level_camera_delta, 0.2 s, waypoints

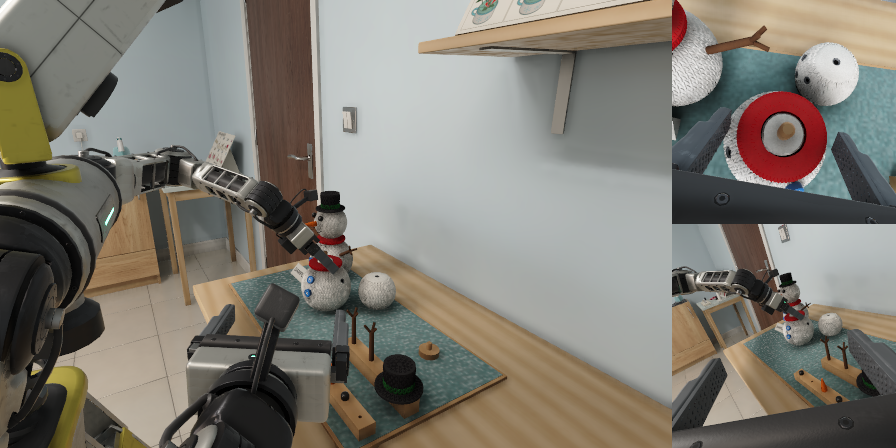R -61 229 369, 4 7 100, 100 5 -5, 110. L -35 369 858, 58 78 25, 39 0 -92, 92. Base. Camera 498, -1 31 95, 100 2 0

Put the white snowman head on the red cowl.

R500500500 L499498500 B500500500
